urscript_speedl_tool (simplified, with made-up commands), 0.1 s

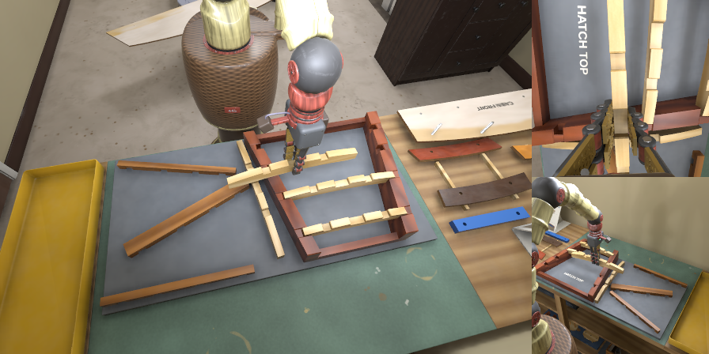R 76 545 358, -1 100 -1, 28 0 -96, 17. Base. Camera 684, 1 86 51, 100 -1 0

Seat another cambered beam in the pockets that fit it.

speedl(in_tool([0.219, -0.069, -0.004, 0.01, 0.03, 0.10]), a=5)
rq_move(239)
set_base([0.000, 0.000, 0.00])
